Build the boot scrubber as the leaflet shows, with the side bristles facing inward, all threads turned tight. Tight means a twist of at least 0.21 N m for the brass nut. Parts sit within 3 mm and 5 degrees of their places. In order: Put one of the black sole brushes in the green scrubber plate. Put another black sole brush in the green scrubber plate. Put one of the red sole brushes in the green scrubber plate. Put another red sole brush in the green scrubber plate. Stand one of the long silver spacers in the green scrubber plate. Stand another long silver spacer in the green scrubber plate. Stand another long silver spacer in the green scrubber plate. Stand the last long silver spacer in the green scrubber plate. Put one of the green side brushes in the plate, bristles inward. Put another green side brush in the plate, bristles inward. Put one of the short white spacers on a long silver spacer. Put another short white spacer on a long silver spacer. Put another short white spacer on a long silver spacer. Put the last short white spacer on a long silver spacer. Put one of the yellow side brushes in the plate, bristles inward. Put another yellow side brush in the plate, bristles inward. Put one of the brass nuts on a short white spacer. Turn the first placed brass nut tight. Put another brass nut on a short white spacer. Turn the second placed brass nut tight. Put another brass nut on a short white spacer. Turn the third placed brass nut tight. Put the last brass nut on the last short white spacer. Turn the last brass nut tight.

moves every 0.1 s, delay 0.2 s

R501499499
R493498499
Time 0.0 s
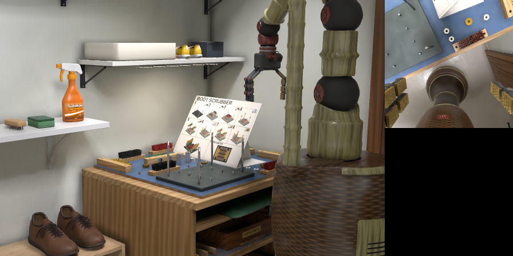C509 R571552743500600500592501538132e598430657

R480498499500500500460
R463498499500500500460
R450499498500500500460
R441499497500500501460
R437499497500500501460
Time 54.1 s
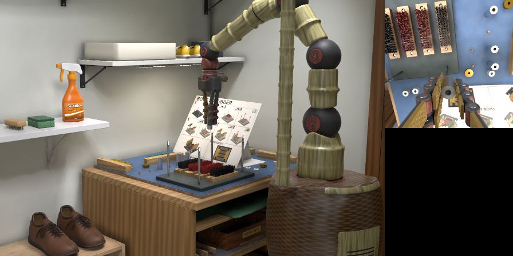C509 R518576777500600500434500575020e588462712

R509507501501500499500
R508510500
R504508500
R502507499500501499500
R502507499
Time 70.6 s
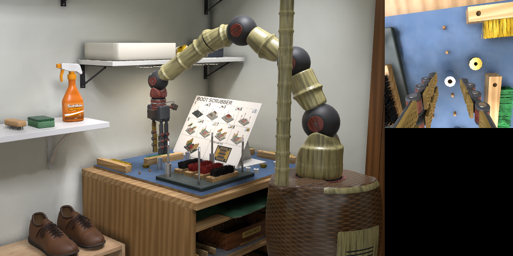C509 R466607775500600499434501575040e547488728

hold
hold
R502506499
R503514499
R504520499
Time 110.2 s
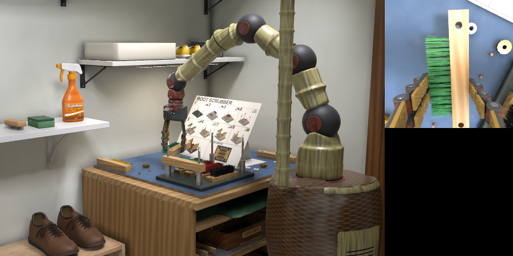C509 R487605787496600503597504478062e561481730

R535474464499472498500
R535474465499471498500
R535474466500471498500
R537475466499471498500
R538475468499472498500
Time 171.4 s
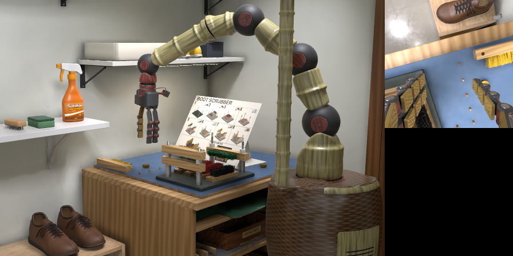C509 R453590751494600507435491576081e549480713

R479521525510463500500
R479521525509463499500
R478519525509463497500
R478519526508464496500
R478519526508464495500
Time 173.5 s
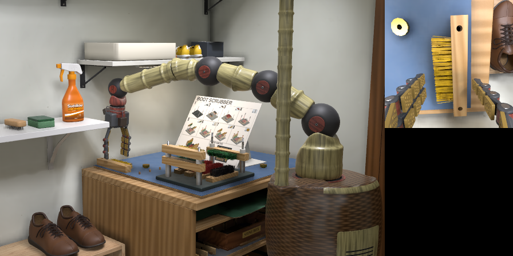C509 R421614786493600507429500430081e519524735

R499516498
R500513499
R501510500
R501506500500500500471
R502503500
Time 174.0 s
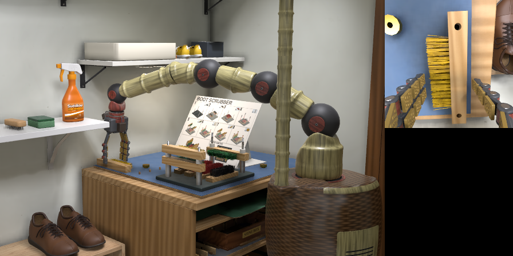C509 R419620785492599508429500430082e518527735

R502501500
hold
hold
hold
hold
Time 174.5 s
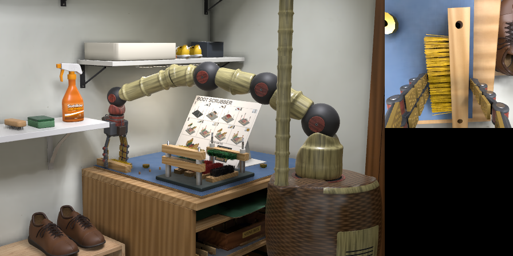C509 R419622786493599508429500430066e518529735

hold
hold
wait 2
R502497498
R503496498
hold
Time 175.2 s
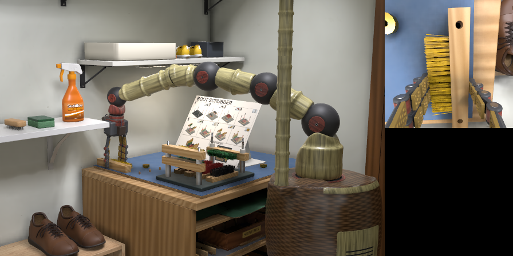C509 R419622786493599508429500430062e517529735

hold
hold
hold
R503486499500501500500
R506475497500504501500
R517474493501513503500
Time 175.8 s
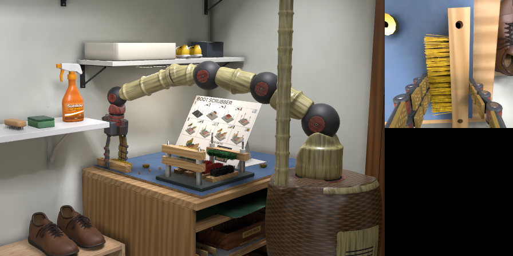C509 R419622785493599508429500430062e518527735

R531485488500522504500
R540491486500529505500
R542490487498533504500
R543488487497535503500
R543486488496535502500
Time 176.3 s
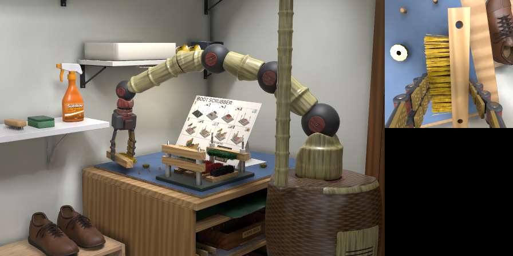C509 R431614781489599511410495457062e530506730

R542483488495535502500
R542482488494535501500
R543481488494535500500
R543482488495536500500
R543482488495536500500
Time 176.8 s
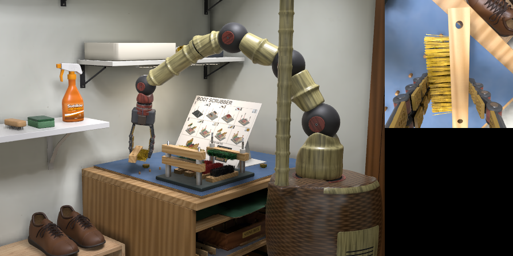C509 R452608775492599509402490518062e544490725

R543482488495536499500
R542481488495535499500
R542481488495535499500
R543482489496535498500
R543482489496536498500
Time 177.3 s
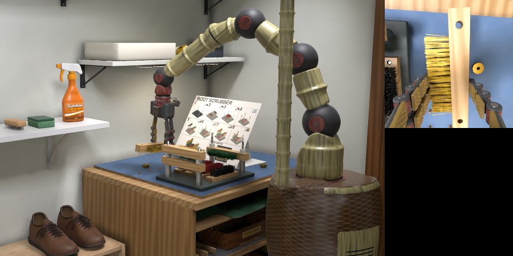C509 R473600769496600505431493572062e558478720

R542482488497536498500
R542482488497536497500
R542482488497535497500
R542482489497535497500
R543482489497535496500
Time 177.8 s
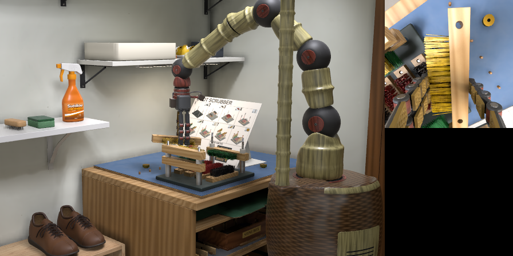C509 R494592763500600501487500599062e573469714

R543482489498536496500
R542483488498534495500
R540483489498533495500
R536485490498528495500
R530487492499522496500
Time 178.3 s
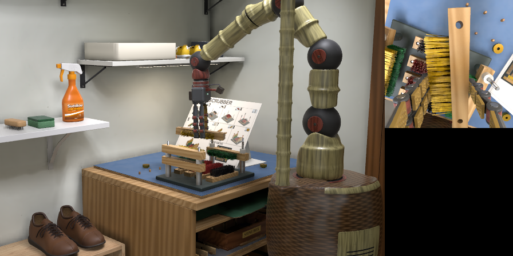C509 R517584757505600494551502586062e588463708

R524490494500514497500
R519491495500508498500
R512493497
R506496498500501500500
hold
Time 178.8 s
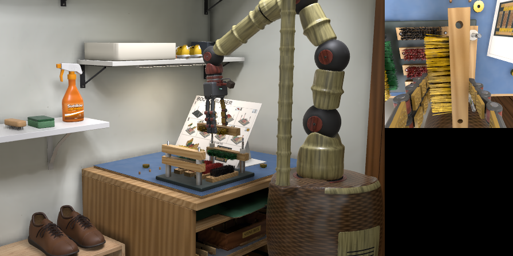C509 R527580754508599492570500572062e595460703

hold
R501498500
hold
hold
R501498500
hold
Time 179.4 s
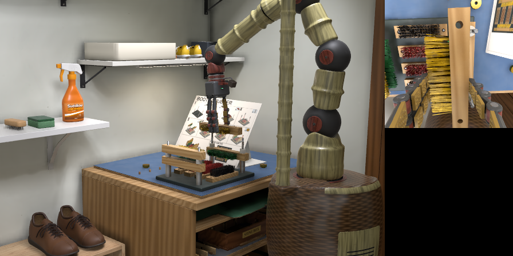C509 R528579754508599492570501572062e595460703

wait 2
R509499504
R517501508500500501500
R521503510
R518504509
R512506505500501500500
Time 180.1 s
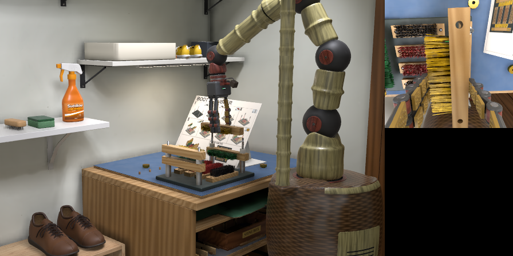C509 R531580756507599492570501572062e597460703

R506507502
R502507500500500500500
R501507499
R501507499
R502507499
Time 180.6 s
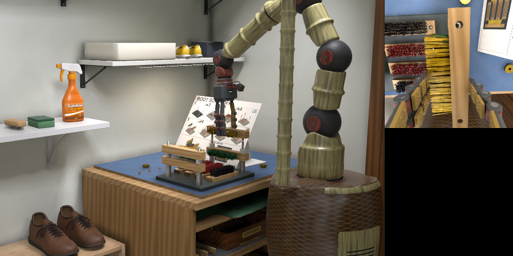C509 R535585758507599491570502571062e597461704

R502506500
R502506500
R501504499
hold
hold
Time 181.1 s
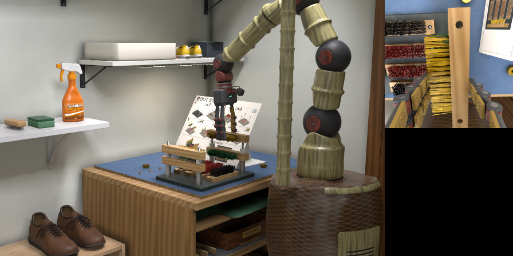C509 R535589758506599491570502571062e595462706

hold
R502505500
R502512500
R502515499
R501511499
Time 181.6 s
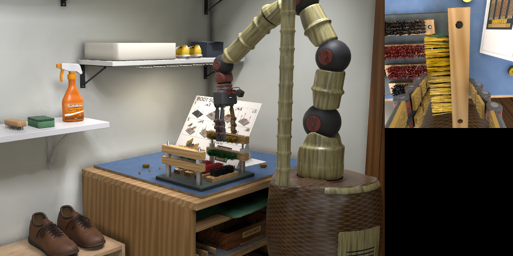C509 R535591758506599491570502571062e594462707

R501505499
hold
hold
R502500500500500500511
hold
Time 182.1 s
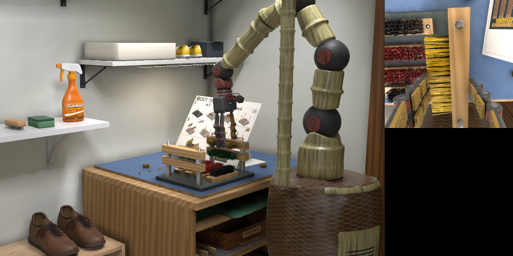C509 R535595758507599491570502571062e593463708

hold
hold
hold
hold
hold
hold
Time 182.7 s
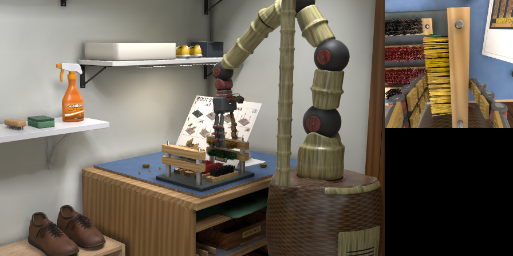C509 R535595758507599491570502571073e592463708

R501498499
hold
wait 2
R501485499
R498472500500499500500
R481468503502493500500
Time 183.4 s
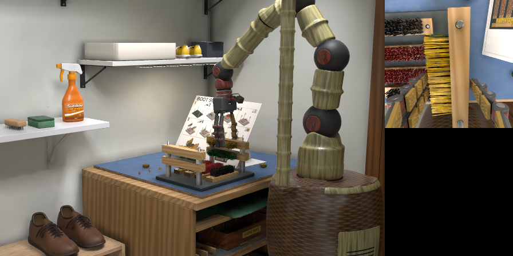C509 R535594758507599491570502571073e593463707

R463475506504486500474
R447488509504481500500
R442500511503479501500
R444511513502479502500
R447516515501479503500
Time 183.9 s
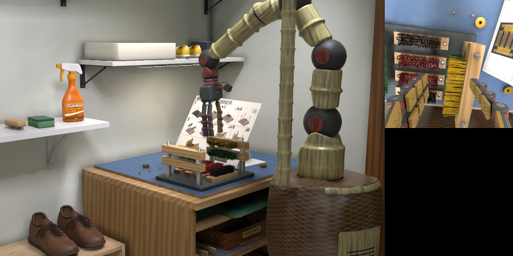C509 R516585761509600498551498586071e584464710

R449519517500480503500
R449522518500480503500
R449525518500480504500
R449526518500479504500
R450526518500480504500
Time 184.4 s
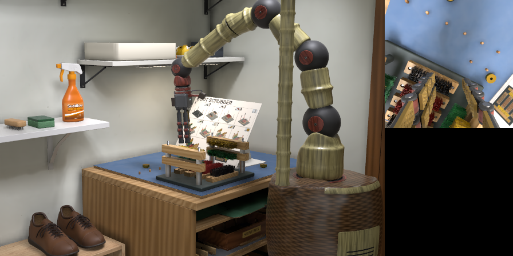C509 R489595770506600500518499598048e563475721

R450526518500480503500
R452525518500481503500
R455523517500482503500
R462520514500484503500
R469515512500487503500
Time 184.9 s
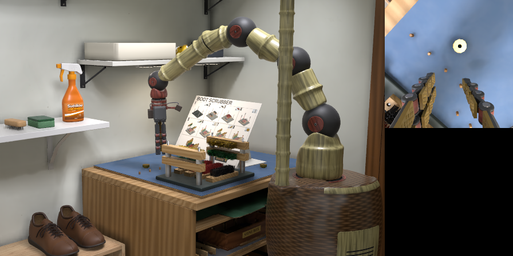C509 R464609779502600500485500599048e544492731

R480512508500491502500
R488508505500495501500
R496505502500498501500
R499500501
hold
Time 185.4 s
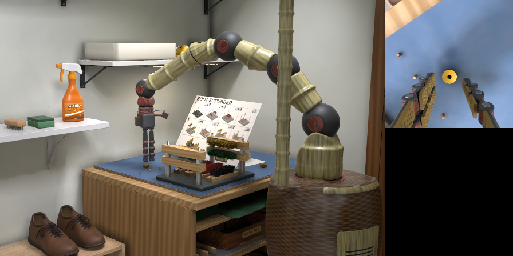C509 R453615783501600500471500596048e536502734

hold
R500505499
R499511498
R499514498
R500511499
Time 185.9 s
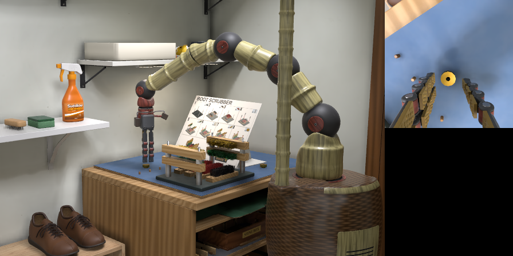C509 R453618783500600500471500596048e535503735

R501507500
R502505499500500501472
R502502500
R502501499
hold
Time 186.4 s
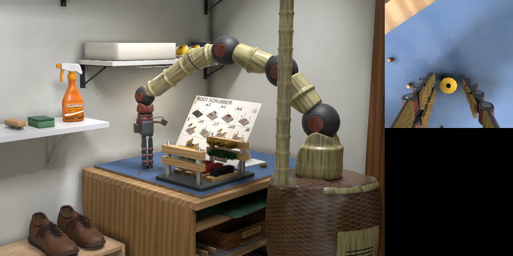C509 R452622783500600500471500596047e534505735

hold
R501498500
hold
hold
hold
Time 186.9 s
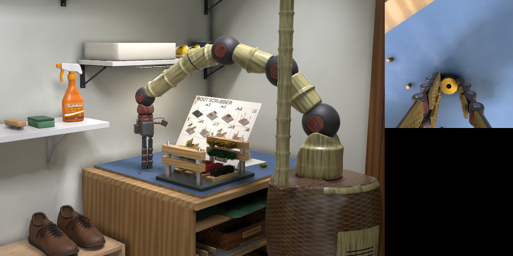C509 R452623783500600500471500596028e534505736

hold
R502486499
R505474498500498500500
R517465492500493500500
R533467484500487500500
R544469480500483500500
R547471478500481499500
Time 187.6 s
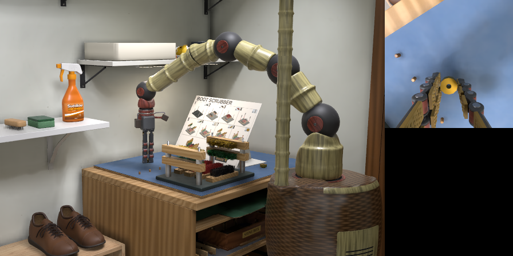C509 R456614781500600500465500594028e541495732

R547474478499480498500
R547475478499480498500
R547475478499480499500
R548474478499480499500
R548474478499481499500
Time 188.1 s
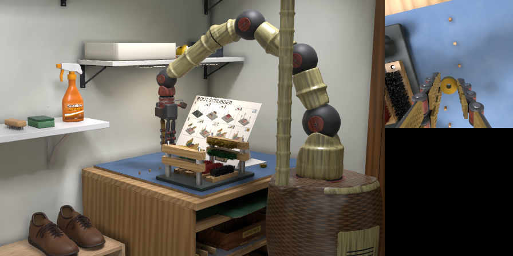C509 R479601770499600500436499577028e560477722

R548474478499481499500
R549476478499480499500
R549476479499480499500
R550478480500480498500
R551480482500480499500
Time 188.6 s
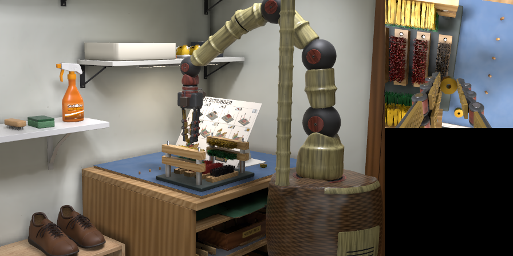C509 R503589759499600499414499551028e582465710

R553483483500480499500
R554486484499481499500
R552491485499482499500
R549495487500484499500
R542497490500487499500
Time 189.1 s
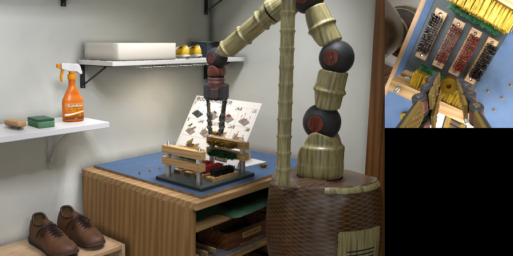C509 R529581751499600500402499520028e604459696

R535498491500490499500
R525497493500494499500
R518496495500497499500
hold
R504498499
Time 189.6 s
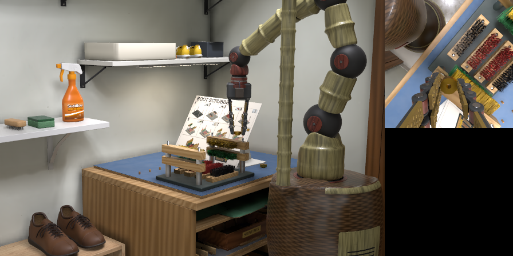C509 R546580746499600500400499502028e616459687

hold
hold
hold
R506500506
R509503512
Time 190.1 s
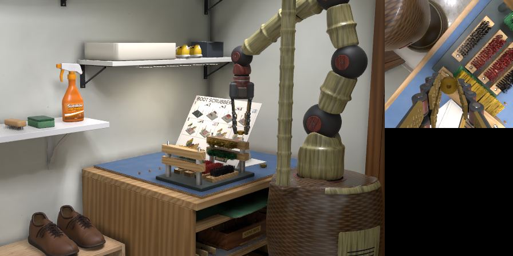C509 R547580746500600500400500501028e616459687

R509506512
R506508507
R503509502
R502508499
R502507499
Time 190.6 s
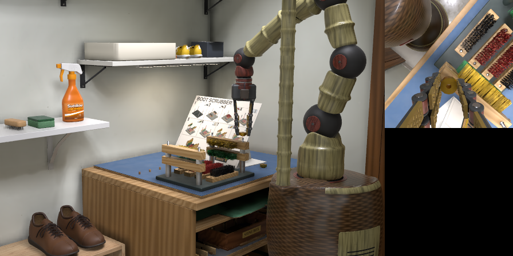C509 R550583750500600499400500501028e614459689

R502507499
R501504500
hold
R502499500
hold
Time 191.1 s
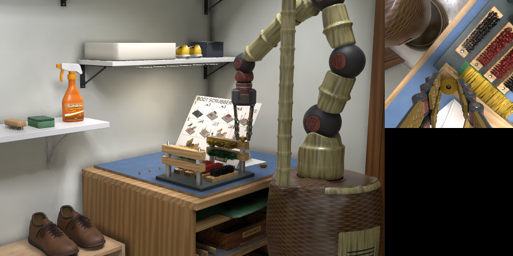C509 R550587750500600500400500501027e612460690

R502499500500500500490
R502499500500508500500
R502499500500522500500
R502499500500538500500
R502499500501552500500
R502499500501561500500
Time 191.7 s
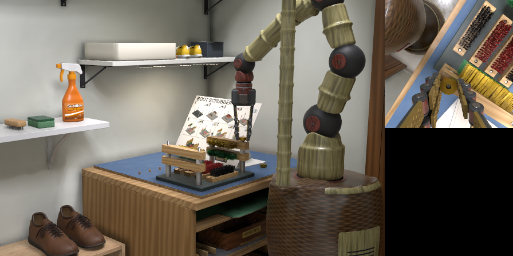C509 R550587750500600499404500528027e612460690

R502499500500564500500
R502499500500564500500
R502499500500563500500
R502499500500563500500
R502499500501564500500
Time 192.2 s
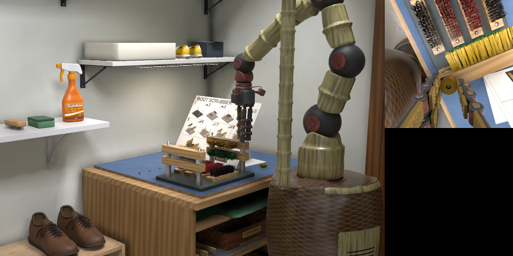C509 R550587750500600500479500598027e612460690

R502499500501564500500
R502499500500563500500
R502499500500563500500
R502499499500563500500
R502499499501563500500
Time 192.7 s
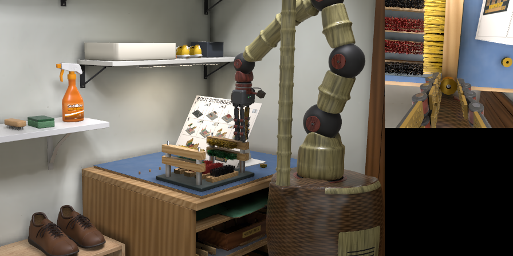C509 R550587750500600499577500563027e612459690

R502499499501563500500
R502499499500563500500
R502499499500563500500
R502499499500563500500
R502499499500563500500
